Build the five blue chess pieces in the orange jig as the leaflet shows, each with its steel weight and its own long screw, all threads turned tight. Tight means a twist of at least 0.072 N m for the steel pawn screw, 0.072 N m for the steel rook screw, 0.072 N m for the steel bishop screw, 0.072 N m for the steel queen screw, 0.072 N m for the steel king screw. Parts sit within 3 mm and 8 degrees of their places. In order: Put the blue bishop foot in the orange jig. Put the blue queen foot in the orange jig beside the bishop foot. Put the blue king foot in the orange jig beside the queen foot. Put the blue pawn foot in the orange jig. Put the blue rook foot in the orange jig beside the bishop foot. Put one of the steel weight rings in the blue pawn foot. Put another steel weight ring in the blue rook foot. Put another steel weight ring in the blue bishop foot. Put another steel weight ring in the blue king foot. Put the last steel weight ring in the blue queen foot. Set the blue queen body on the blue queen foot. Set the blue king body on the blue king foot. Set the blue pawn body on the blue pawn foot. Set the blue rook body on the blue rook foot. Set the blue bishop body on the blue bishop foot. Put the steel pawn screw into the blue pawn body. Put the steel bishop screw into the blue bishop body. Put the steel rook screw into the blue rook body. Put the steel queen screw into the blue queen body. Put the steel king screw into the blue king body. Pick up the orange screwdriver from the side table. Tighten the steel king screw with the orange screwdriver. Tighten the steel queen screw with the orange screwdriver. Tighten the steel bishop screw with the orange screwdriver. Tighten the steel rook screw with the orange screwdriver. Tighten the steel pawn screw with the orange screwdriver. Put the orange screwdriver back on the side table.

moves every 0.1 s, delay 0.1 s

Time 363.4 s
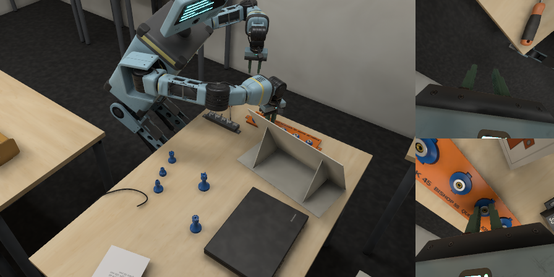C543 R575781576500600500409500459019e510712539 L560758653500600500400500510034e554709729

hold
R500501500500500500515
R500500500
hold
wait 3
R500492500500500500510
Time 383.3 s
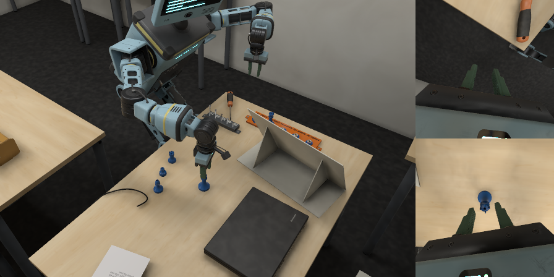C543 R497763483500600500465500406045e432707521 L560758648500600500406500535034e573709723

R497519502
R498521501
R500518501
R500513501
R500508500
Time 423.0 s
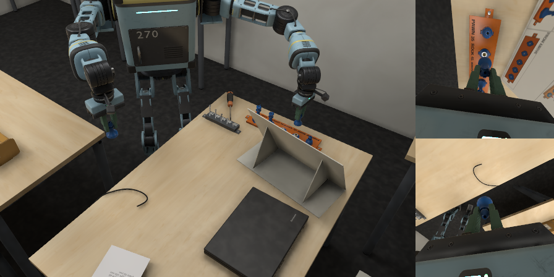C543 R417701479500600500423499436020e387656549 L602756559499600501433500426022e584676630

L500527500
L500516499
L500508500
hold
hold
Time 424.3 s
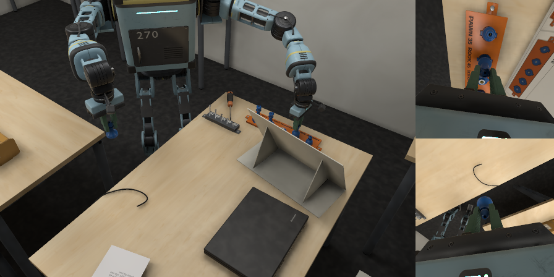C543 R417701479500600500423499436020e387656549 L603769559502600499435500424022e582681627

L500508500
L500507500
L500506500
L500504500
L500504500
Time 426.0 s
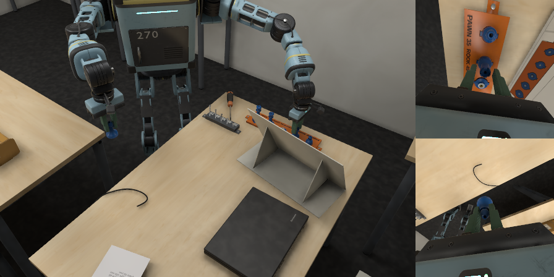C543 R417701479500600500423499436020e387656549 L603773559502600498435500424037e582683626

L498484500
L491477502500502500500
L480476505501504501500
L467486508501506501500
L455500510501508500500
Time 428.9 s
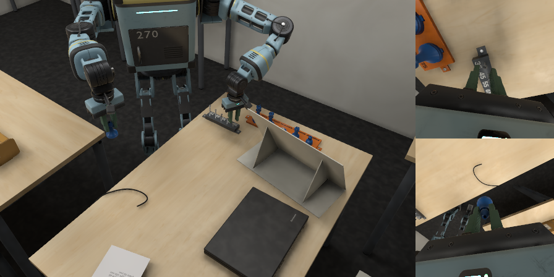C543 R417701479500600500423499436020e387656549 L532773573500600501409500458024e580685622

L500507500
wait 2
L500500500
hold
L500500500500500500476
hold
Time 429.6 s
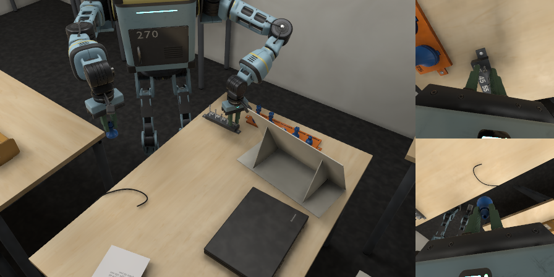C543 R417701479500600500423499436020e387656549 L532777573500600501409500458024e579686621

hold
hold
hold
hold
L500492500
L500481500
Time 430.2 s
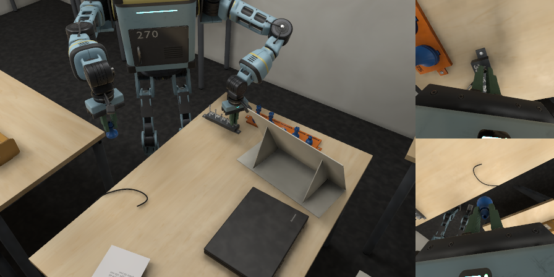C543 R417701479500600500423499436020e387656549 L532777573500600501409500458008e579686621

L501468499
L501459500
L500457500
L500461500e505482505
L500471500
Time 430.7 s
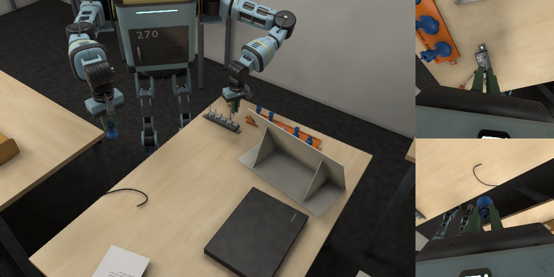C543 R417701479500600500423499437020e387656549 L532757573499600500409500458008e582679625

L500482500
L500492500
hold
hold
hold
B499501500
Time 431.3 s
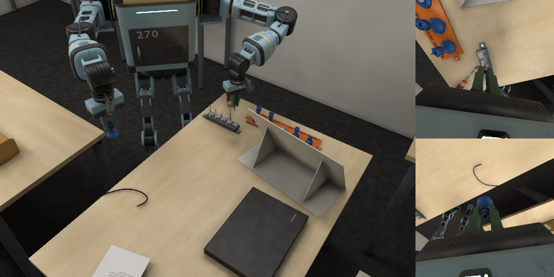C543 R417701479500600500423499436020e388656549 L532750573499600501409500458008e583675626

B496503499
B492507497
B488511495
B484515493
B480518492
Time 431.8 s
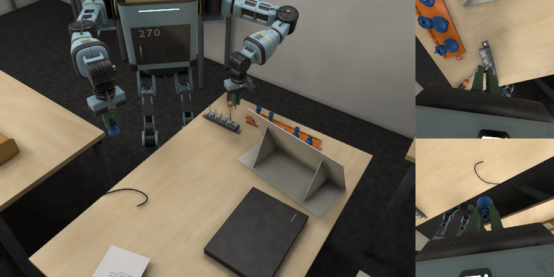C543 R418701484500600500422500437020e389656553 L534750576500600501409500459008e585675629

B477521491
B474524490
L501500501 B471527488
B468530487
B465532486
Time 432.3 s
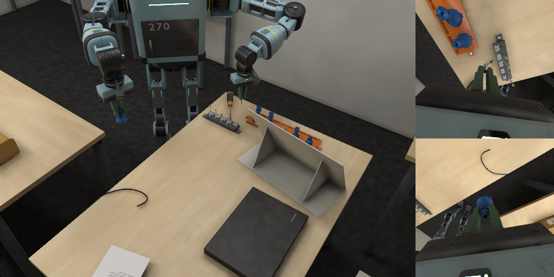C543 R422701501500600500420500441020e395656571 L542750589500600501407500463008e594675638

B463534485
B462535484
B460536484
B459537484
B459539483
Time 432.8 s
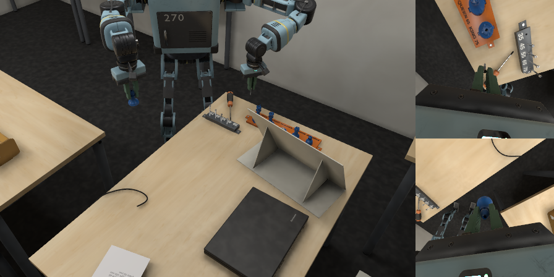C543 R429701526500600500416500445020e406656597 L554750607500600501405500468008e609675653

B458539483
B458539483
B459538484
B460537484
B461535484
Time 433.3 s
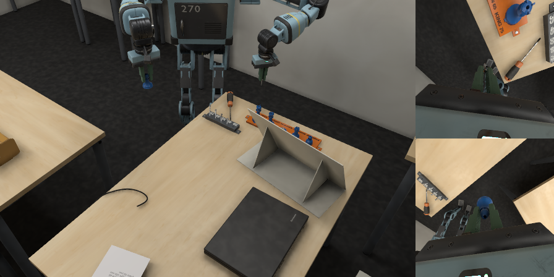C543 R439701554500600500413499451020e421656625 L569750626500600501403500474008e626675668

B463534485
B465532486
B468530487
B470528488
B473525489
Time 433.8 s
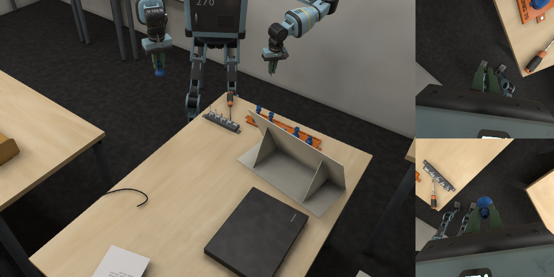C543 R448701576500600500410499456020e435656649 L582750641500600501402500480008e642675680

B476522490
B480518492
B483515493
B487512495
B491508496
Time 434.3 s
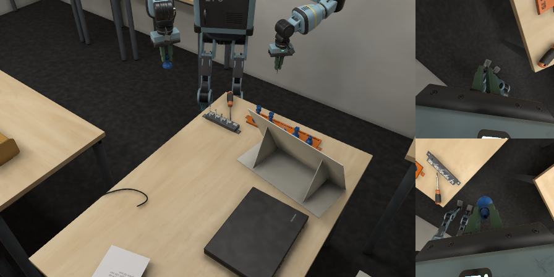C543 R454701589499600500409499459020e444656664 L590750649500600501401500483008e653675688

B495504498
B499502499
B502502500
B503504499
B504508498
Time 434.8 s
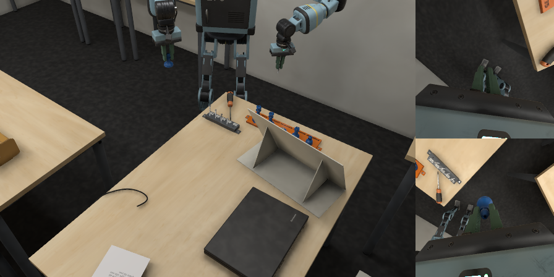C543 R455701590500600500409500459020e446656666 L592750650500600501401500484008e655675688

B505511497
B506513496
B508515495
B509517495
B510520494
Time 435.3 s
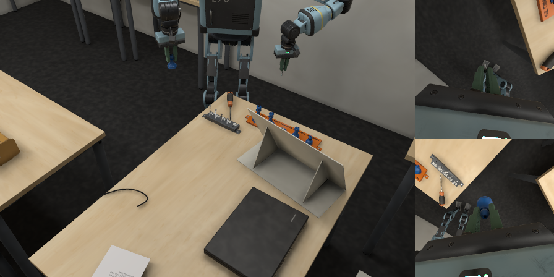C543 R460701587500600500408499461020e451656664 L597750645500600501401500485008e660675683

B512522493
B513524492
B514526492
B515528492
B516530491
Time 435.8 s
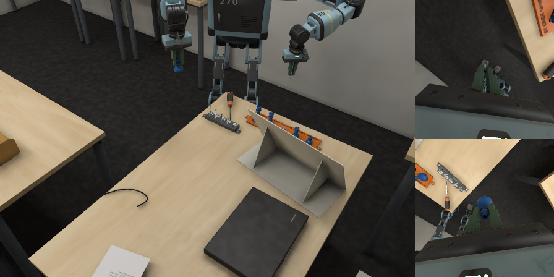C543 R467701581500600500407500463020e460656658 L606750634500600501401500488008e670675671

B517532490
B518533490
B519534490
B519536489
B520537489
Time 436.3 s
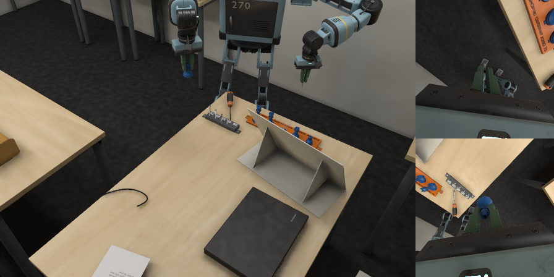C543 R478701571500600500406499467020e473656648 L618750620500600501400500492008e683675654

B520537489
B521538489
B521539488
B521539488
B521539488
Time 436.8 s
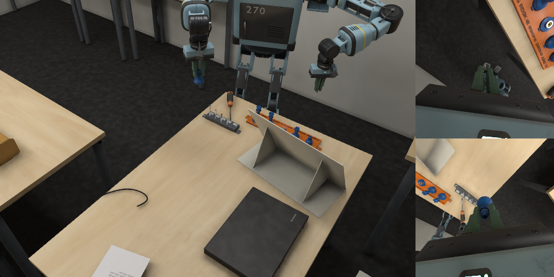C543 R490701560500600500404499471020e489656637 L632750602500600501400500496008e699675634

B521539488
B521538488
B521538489
B520538489
B520537489
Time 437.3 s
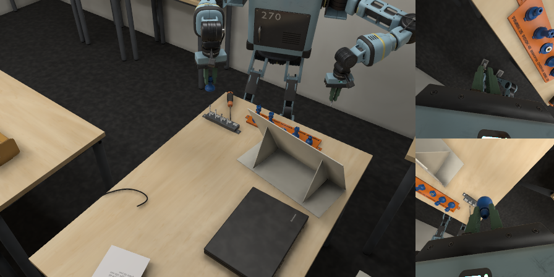C543 R501701547500600500403499476020e503656625 L646750583500600501400500501008e713675612

B520536489
B519535489
B518534490
B517532490
B516531491
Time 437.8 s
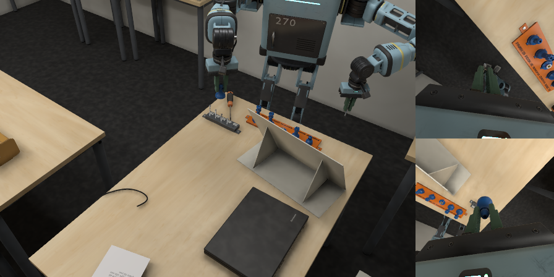C543 R511701536500600500402499480020e517656613 L657750565500600501400500505008e726675591

B516529491
B515527492
B514525492
B512523493
B511521494
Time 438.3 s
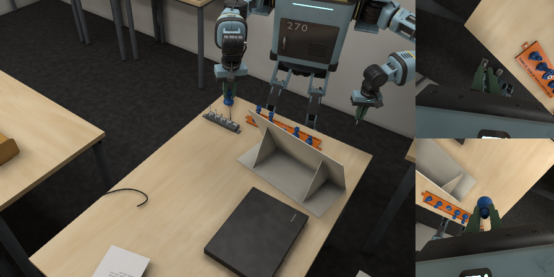C543 R519701526499600500401499483020e527656603 L665750551500600501400500508008e735675574

B510519494
B509517495
B508514496
B506511497
B504509497
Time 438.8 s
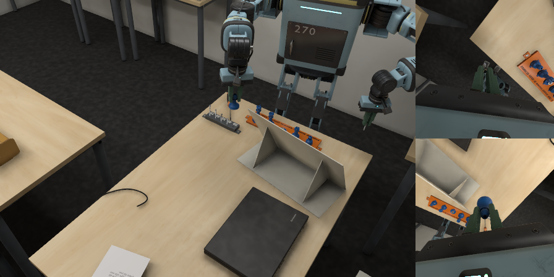C543 R523701520499600500401499485020e533656596 L670750542500600501400500510008e741675564

B503506498
B502504499
hold
hold
hold
